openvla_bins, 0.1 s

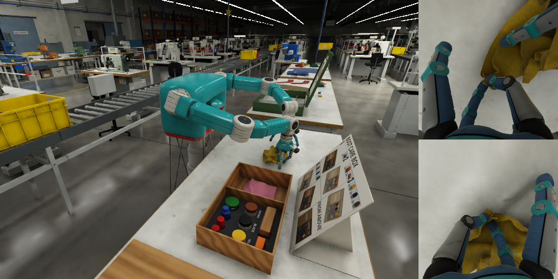R 392 112 1150, 1 90 44, -89 -19 41, 0, tips 0 -7 124, 87 0 115, 0 6 125, -91 0 113. L 438 17 1264, 1 90 44, -43 40 -81, 0, tips 0 5 123, 75 0 122, 0 -8 123, -76 0 121. Base. Camera 616, -1 -90 -43

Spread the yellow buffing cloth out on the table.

128 128 128 128 128 128 0 128 128 128 126 128 129 128 128 128 129 128 129 128 128 128 128 128 128 0 128 128 128 128 128 128 128 128 128 128 128 128 128 128 128
